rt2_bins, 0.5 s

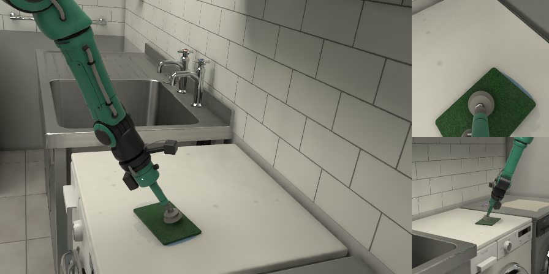R 107 -546 1, -16 -54 -83, -90 42 -10, 40. Camera -636 -243 550, 84 -39 -38, -38 -92 11

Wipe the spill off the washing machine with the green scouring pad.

0 112 151 128 130 127 121 0
